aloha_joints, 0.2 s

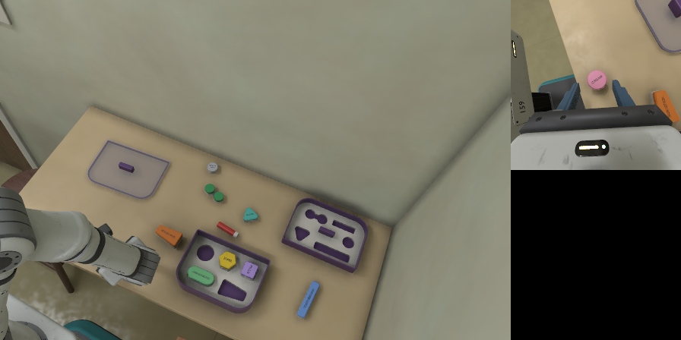R joints 32 19 142 -132 -45 -155, 356 -49 60, 11 56 -82, 98 -18 1, 61. Torso joints 505. Base. Camera 138 -457 1140, 49 18 -85, 47 -88 9
[0.567, 0.331, 2.476, -2.296, -0.782, -2.705, 0.56, 0.505, 0.000, 0.000, 0.000]

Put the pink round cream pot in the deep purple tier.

[0.550, 0.358, 2.480, -2.260, -0.758, -2.732, 0.56, 0.505, 0.000, 0.000, 0.000]
